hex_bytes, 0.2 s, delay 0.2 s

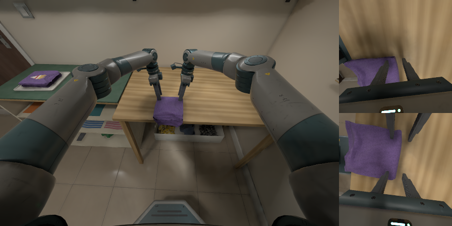R 71 547 636, -16 98 -8, 3 9 100, 49. L -66 548 640, 16 98 -9, 4 9 100, 49. Base. Head 0 48. Camera 576, 0 75 67, 100 0 0

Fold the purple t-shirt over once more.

8007FF8098008008009E280080180A8008008009E5800800800800800
